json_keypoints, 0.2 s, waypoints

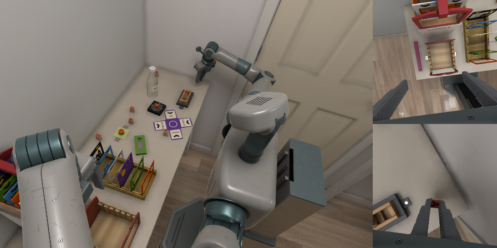R 353 -738 63, 16 -13 -98, -62 -79 0, 18. L 425 303 405, 0 0 -100, 0 -100 0, 128. Base. Camera 190 431 989, 11 -64 -76, -95 -29 11
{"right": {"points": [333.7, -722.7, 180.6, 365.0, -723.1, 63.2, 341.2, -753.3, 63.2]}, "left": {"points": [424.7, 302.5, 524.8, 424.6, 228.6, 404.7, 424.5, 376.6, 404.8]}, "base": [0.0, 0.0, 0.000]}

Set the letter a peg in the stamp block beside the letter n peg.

{"right": {"points": [331.1, -707.2, 219.5, 357.8, -707.2, 102.0, 350.1, -726.1, 102.1]}, "left": {"points": [424.6, 302.7, 524.8, 424.7, 228.7, 404.8, 424.6, 376.7, 404.8]}}
